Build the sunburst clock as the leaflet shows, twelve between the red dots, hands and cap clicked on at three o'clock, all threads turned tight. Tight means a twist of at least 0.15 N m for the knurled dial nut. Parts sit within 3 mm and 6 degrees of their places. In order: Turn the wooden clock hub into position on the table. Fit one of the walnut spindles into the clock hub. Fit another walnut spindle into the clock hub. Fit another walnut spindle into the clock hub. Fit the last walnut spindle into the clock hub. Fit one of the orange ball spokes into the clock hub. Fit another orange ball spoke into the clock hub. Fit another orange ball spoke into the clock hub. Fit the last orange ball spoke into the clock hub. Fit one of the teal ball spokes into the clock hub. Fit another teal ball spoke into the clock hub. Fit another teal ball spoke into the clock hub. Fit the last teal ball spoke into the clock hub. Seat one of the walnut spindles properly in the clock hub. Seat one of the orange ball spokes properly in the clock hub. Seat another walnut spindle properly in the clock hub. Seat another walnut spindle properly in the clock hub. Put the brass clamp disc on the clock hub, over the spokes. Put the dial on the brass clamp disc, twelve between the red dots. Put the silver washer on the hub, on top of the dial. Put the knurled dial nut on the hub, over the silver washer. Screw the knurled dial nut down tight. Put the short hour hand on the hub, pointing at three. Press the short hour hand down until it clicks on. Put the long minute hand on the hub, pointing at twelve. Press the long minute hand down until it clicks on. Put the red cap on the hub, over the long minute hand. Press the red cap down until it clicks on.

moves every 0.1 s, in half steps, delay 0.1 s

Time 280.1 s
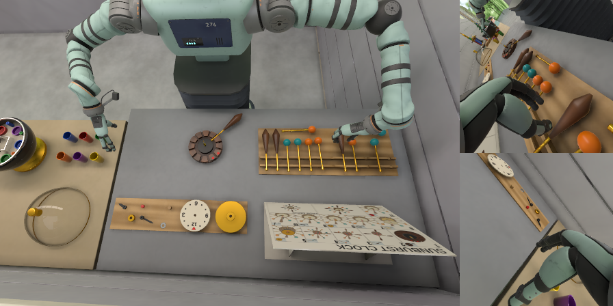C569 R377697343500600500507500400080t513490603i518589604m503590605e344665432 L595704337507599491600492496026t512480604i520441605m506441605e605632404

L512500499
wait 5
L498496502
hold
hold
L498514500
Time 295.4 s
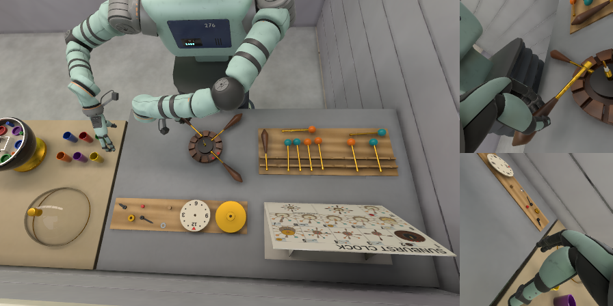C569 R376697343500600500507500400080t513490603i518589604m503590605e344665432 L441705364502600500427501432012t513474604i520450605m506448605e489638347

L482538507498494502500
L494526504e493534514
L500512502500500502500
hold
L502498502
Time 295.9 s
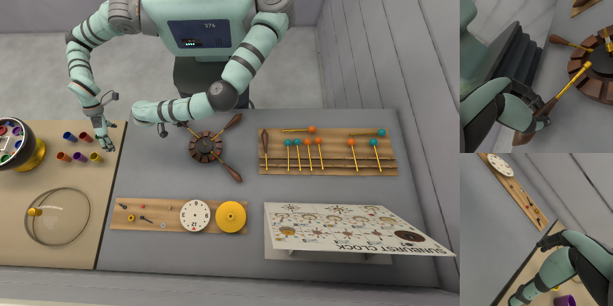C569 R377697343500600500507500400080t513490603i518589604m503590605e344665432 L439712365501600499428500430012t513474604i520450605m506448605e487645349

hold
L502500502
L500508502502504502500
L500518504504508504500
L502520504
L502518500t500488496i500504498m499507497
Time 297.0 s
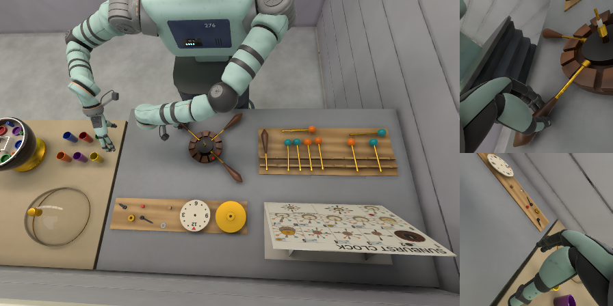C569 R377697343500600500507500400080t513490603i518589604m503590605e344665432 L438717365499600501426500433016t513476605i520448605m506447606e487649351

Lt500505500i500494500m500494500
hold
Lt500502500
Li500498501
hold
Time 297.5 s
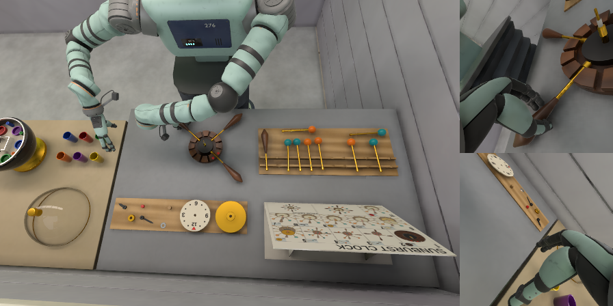C569 R377697343500600500507500400080t513490603i518589604m503590605e344665432 L438717365499600501426500433026t513480605i520442605m506441606e487649351

Li500499500
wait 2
L502486500
L504472500
L506458500500502500500
L516450499500504500500
L551454489500512500500
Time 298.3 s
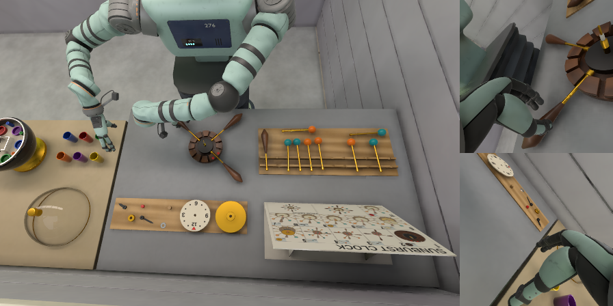C569 R377697343500600500507500400080t513490603i518589604m503590605e344665432 L440709364499600501425500434026t513480605i520441605m506441606e489643348

L585466474500522500500
L608478467500528500500
L618486464500530498500
L622492464500530496500
L622494464500532498500
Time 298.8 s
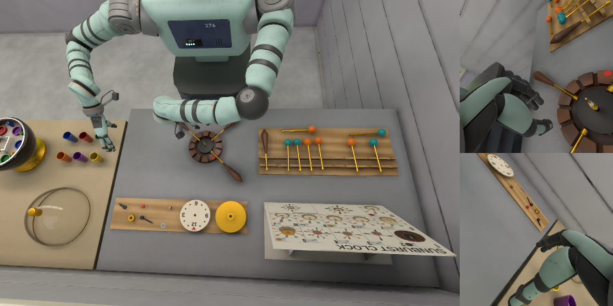C569 R377697343500600500507500400080t513490603i518589604m503590605e344665432 L468704356499600500411499454026t513480605i520441605m506441606e513637337

L620496464500532498500
L622500464500532496500
L622500464500532496500
L622500466498530498500
L614500468498528498500
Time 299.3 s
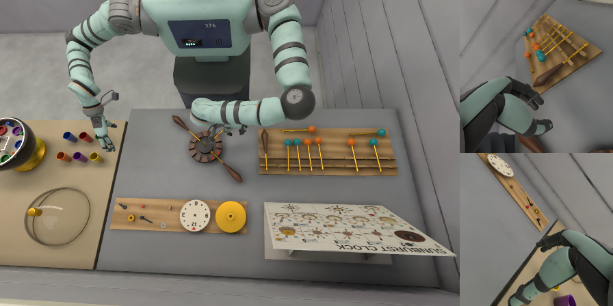C569 R377697343500600500507500400080t513490603i518589604m503590605e344665432 L500703346499600500402499482026t513480605i520441605m506441606e544634336

L604500469500528498500
L587500474500524498500e588510535
L571500482498518498500e572514534
L551502487498512498500
L532502492500508498500
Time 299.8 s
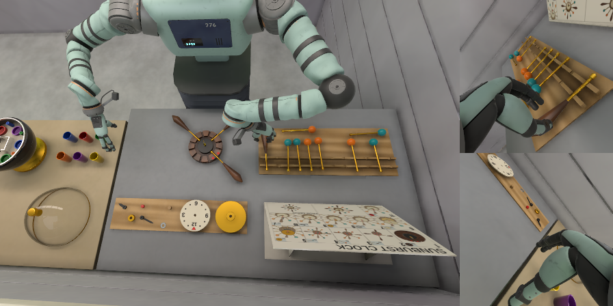C569 R377697343500600500507500400080t513490603i518589604m503590605e344665433 L522704339499600500400499502026t513480605i520441605m506441606e566636345

L516500497
hold
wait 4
L500498502
hold
hold
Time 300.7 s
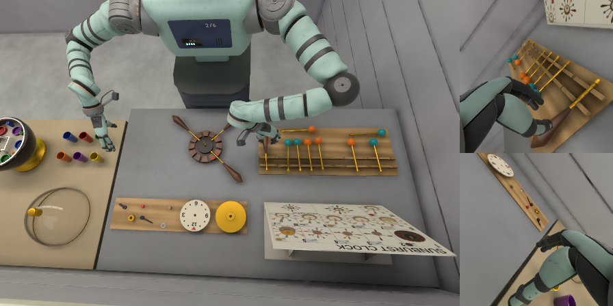C569 R377697343500600500507500400080t513490603i518589604m503590605e344665432 L523704339500600500400500503026t513480605i520441605m506441606e567636346

hold
L500514502500498502500
L498532502500496502500
L498536502500496500500
L500532502
L500528504
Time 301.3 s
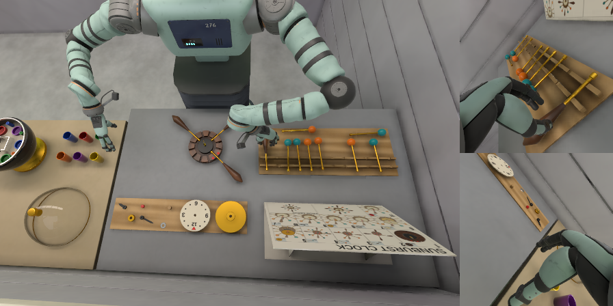C569 R377697343500600500507500400080t513490603i518589604m503590605e344665432 L523711339500600500400500501026t513480605i520441605m506441606e566643346

L502522504
L502512502
hold
hold
Lt500497500i500502500m500504500
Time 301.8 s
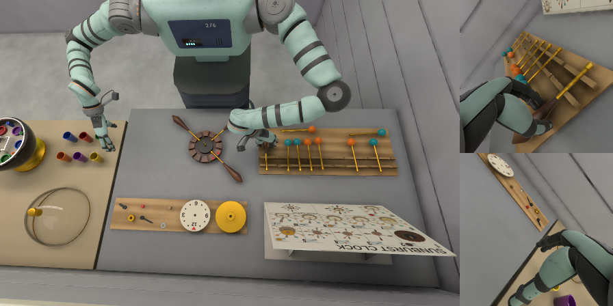C569 R377697343500600500507500400080t513490603i518589604m503590605e344665432 L523716339500600500400500501026t513480605i520441605m506441606e566646347

Lt500495500i500504500m500506500
Li500504500
Lt499495500i500505500m500506500
Lt499496500i500505500m500506500
Lt500498500i500505500m499501499
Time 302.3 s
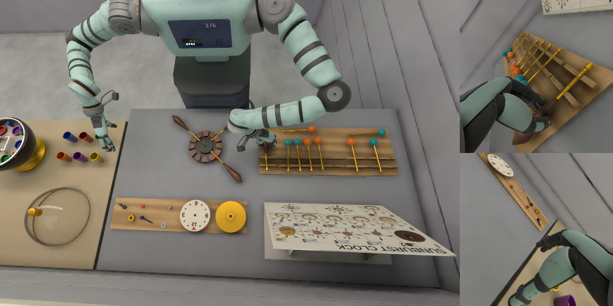C569 R377697343500600500507500400080t513490603i518589604m503590605e344665432 L523715339500600500400500501015t513475605i520447605m506447606e566646347

Lt500501500i500505500
Lt500496499i500501500m499504498
Lt501490497i499503499m500508498
Lt501483495i499506497m500510497
Lt501482494i499508497m500511496
Li499507497
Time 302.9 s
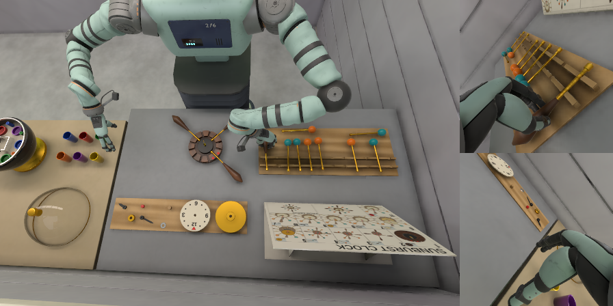C569 R377697343500600500507500400080t513490603i518589604m503590605e344665432 L523715339500600500400500501012t513473604i520449605m506448606e566646347

hold
hold
L500486502
L500472502500498500500
L494462500500492500500
L480460495500484502500
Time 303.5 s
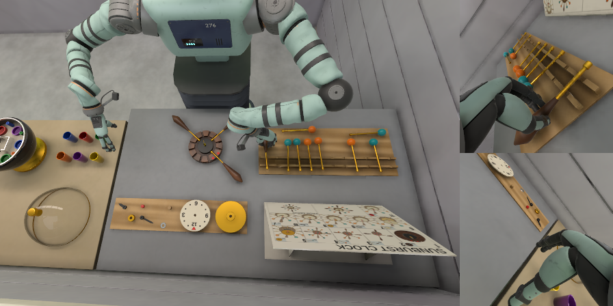C569 R377697343500600500507500400080t513490603i518589604m503590605e344665432 L522711339500600500400500498012t513473604i520449605m506448606e566641346

L453468488498462504500
L427480482498440506500
L409488477498428508500
L401490477498422508500e427504478
L399492477496418508500
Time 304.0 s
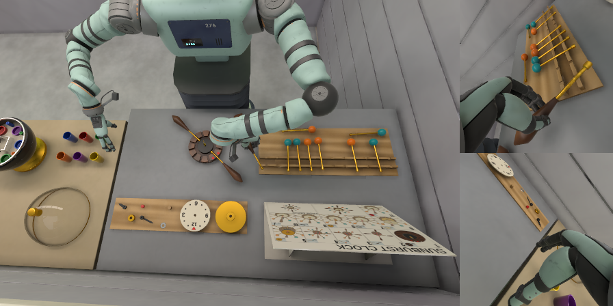C569 R377697343500600500507500400080t513490603i518589604m503590605e344665432 L502706333496600497416495445012t513473604i520449605m506448606e548637338

L399494477494418508500
L401496477494418508500
L399496477492418506500
L399498477490420503500
L397500477490420503500
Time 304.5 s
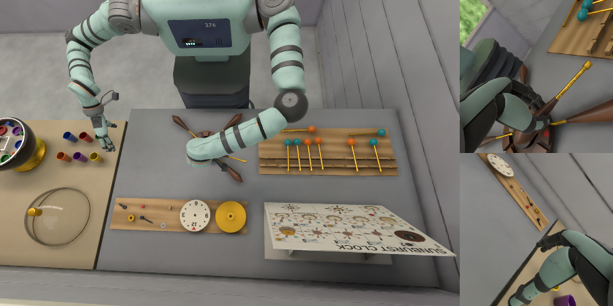C569 R377697343500600500507500400080t513490603i518589604m503590605e344665433 L473705326499599487479487403012t513473604i520449605m506448606e530639336

L399502475490418503500
L399502475490418501500
L405506477492424502500
L415508480492432500500
L429512482492442500500
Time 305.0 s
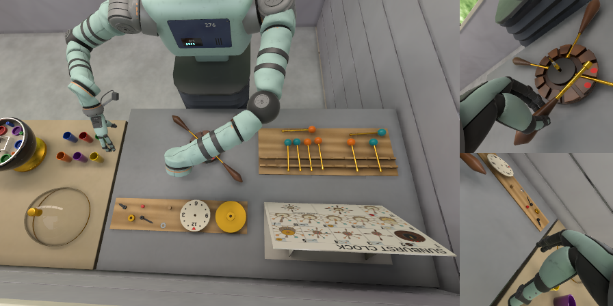C569 R377697343500600500507500400080t513490603i518589604m503590605e344665433 L447707319511598484548480415012t513473604i520449605m506448606e512642338

L445516485494454500500
L466516490496470500500
L482516497496484500500
L496510500
L502502502498498502500
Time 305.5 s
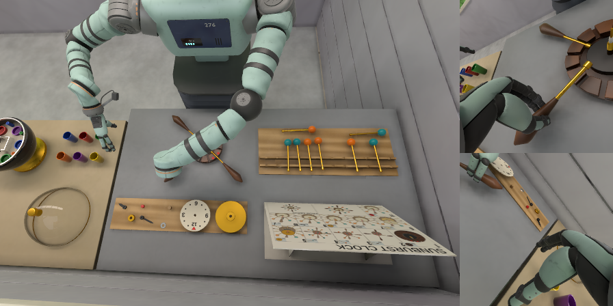C569 R377697343500600500507500400080t513490603i518589604m503590605e344665432 L437712316516597484568477430012t513473604i520449605m506448606e504644341

hold
hold
L502496502
Le492494500
hold
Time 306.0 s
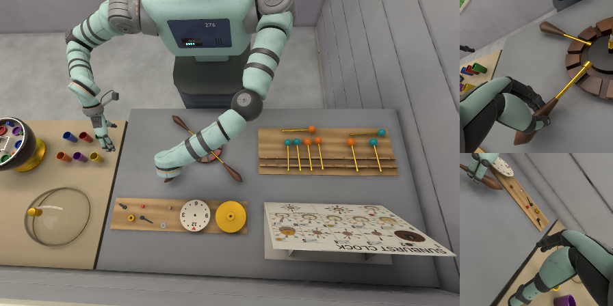C569 R377697343500600500507500400080t513490603i518589604m503590605e344665433 L437712316516597484569477431012t513473604i520449605m506448606e504644341

hold
L504506504498504504500
L504516508494508506500
L504520506496506504500
L504518502t500487496i499505499m499507497
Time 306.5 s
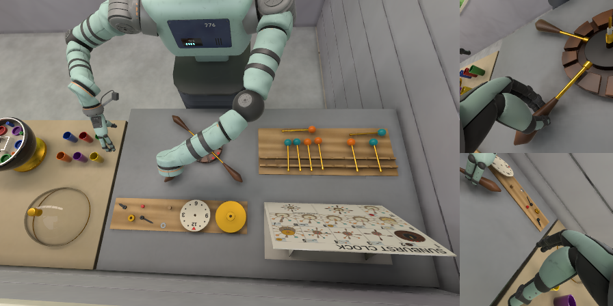C569 R377697343500600500507500400080t513490603i518589604m503590605e344665433 L438715317513597481566477429012t513473604i520449605m506448606e506645341

L502508502t500496499i500502500m500503499
Lt500501500i500499500m500499500
Lt500501500m500499500
Lt500501500i500498500m500498500
Lt500502500i500497500m500498500
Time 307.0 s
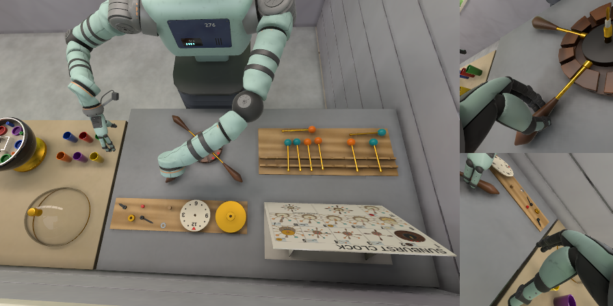C569 R377697343500600500507500400080t513490603i518589604m503590605e344665433 L437717317513597481566477429016t513476605i520448605m506446606e505646341

Lt500505500i500494500m500494500
Lm499495499
hold
Lm499499499
hold
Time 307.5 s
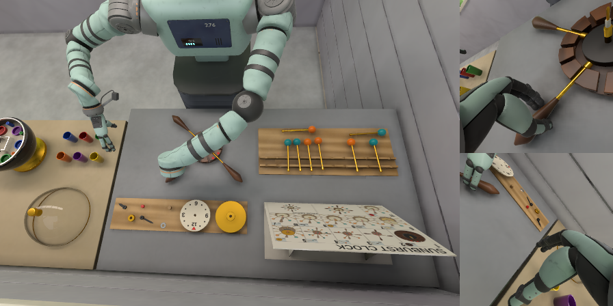C569 R377697343500600500507500400080t513490603i518589604m503590605e344665433 L437717317513597481566477429026t513480605i520442605m505441605e505646341

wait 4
L504496502
Li500499500
hold
hold
L502484502
L504470504t500503500i500497500m500498500
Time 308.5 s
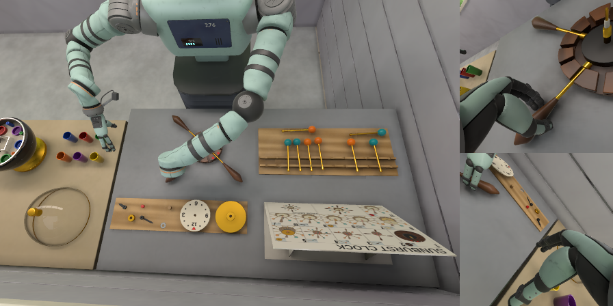C569 R377697343500600500507500400080t513490603i518589604m503590605e344665433 L438715317513597481566477429027t513480605i520441605m505441605e506646341

L506456504t500505500i500495500m500495500
L514446505500502500500
L547452514502510502500
L583462524504516502500e591474477
L609476530506520502500e607478483
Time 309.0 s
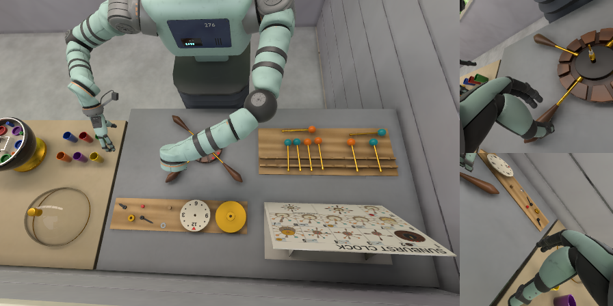C569 R377697343500600500507500400080t513490603i518589604m503590605e344665432 L447704320510598481562478424036t513485605i520436605m505436605e520638336

L618484534506524502500
L620490536506524500500
L620494536508524500500
L618496534508524500500
L618498534508524500500
